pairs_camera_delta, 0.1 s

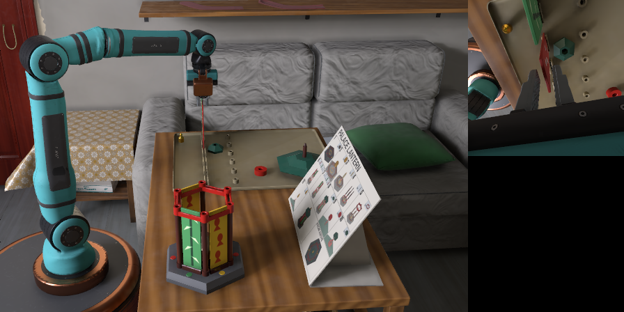R -117 -199 1989, -1 89 46, 100 -4 8, 20. Base. Camera 931, 0 -89 -46

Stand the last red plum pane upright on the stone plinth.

position x=-1 y=+1 z=+0 grip=-20 | base forward=+0 left=+0 turn_left=+0.0
